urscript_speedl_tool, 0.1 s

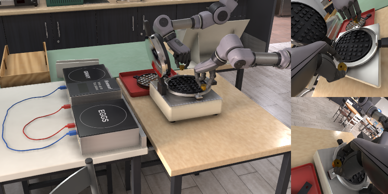R 175 592 1507, 1 100 0, 84 -1 -55, 9, tips 14 30 124, 22 64 125, 5 45 63, -12 42 56, -27 39 51. L 245 591 1281, 1 100 1, 86 0 -50, 10, tips 15 -28 124, 22 -62 125, 5 -45 63, -12 -42 56, -28 -40 51. Base. Camera 747, 0 45 89, 100 0 0

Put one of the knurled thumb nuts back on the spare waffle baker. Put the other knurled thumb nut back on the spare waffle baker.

speedl(in_tool([-0.053, -0.046, 0.012, -0.04, -0.04, -0.78]), a=5) # right
rq_move(255) # right
set_thumb([0.000, 0.000, 0.000]) # right
set_index([0.000, 0.000, 0.000]) # right
set_middle([0.000, 0.000, 0.000]) # right
set_ring([0.000, 0.000, 0.000]) # right
set_little([0.000, 0.000, 0.000]) # right
speedl(in_tool([-0.045, -0.054, 0.011, 0.04, -0.01, -0.80]), a=5) # left
rq_move(255) # left
set_thumb([0.003, -0.009, -0.010]) # left
set_index([0.000, 0.010, -0.011]) # left
set_middle([0.000, 0.000, 0.000]) # left
set_ring([0.000, 0.000, 0.000]) # left
set_little([0.000, 0.000, 0.000]) # left
set_base([0.000, 0.000, 0.00])
